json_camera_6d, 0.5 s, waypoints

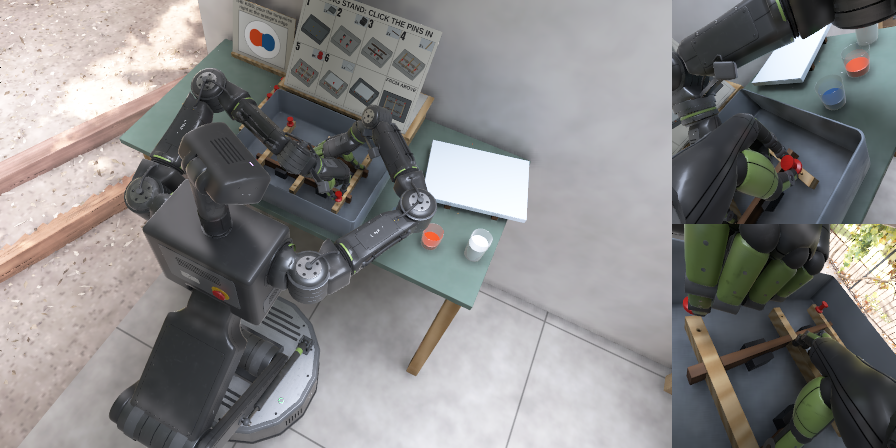R -5 -157 1497, -7 57 82, -99 5 -11, 96, tips 15 -36 107, 21 126 110, 4 133 108, -12 127 108, -30 122 87. L 5 -83 1378, 5 59 81, -84 46 -28, 1, tips 15 -34 124, 16 -56 125, 7 -44 67, -10 -41 59, -22 -41 54. Base. Camera 2002, 6 -55 -84
{"right": {"position": [-0.005, -0.157, 1.497], "rotation": [0.102, 0.819, -0.564, -0.992, 0.046, -0.114], "gripper": 0.096, "thumb": [0.015, -0.036, 0.107], "index": [0.021, 0.126, 0.110], "middle": [0.004, 0.133, 0.108], "ring": [-0.012, 0.127, 0.108], "little": [-0.030, 0.122, 0.087]}, "left": {"position": [0.005, -0.083, 1.378], "rotation": [0.535, 0.669, -0.516, -0.844, 0.456, -0.283], "gripper": 0.001, "thumb": [0.015, -0.034, 0.124], "index": [0.016, -0.056, 0.125], "middle": [0.007, -0.044, 0.067], "ring": [-0.010, -0.041, 0.059], "little": [-0.022, -0.041, 0.054]}, "base": [0.000, 0.000, 0.000]}

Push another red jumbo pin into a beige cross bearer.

{"right": {"position": [-0.003, -0.146, 1.510], "rotation": [0.104, 0.808, -0.580, -0.994, 0.071, -0.080], "gripper": 0.096, "thumb": [0.015, -0.024, 0.115], "index": [0.020, 0.125, 0.111], "middle": [0.005, 0.106, 0.119], "ring": [-0.013, 0.128, 0.108], "little": [-0.030, 0.123, 0.087]}, "left": {"position": [0.005, -0.085, 1.380], "rotation": [0.537, 0.668, -0.515, -0.843, 0.457, -0.285], "gripper": 0.000, "thumb": [0.016, -0.040, 0.122], "index": [0.017, -0.051, 0.124], "middle": [0.007, -0.044, 0.067], "ring": [-0.010, -0.041, 0.059], "little": [-0.021, -0.041, 0.054]}, "base": [0.000, 0.000, 0.000]}
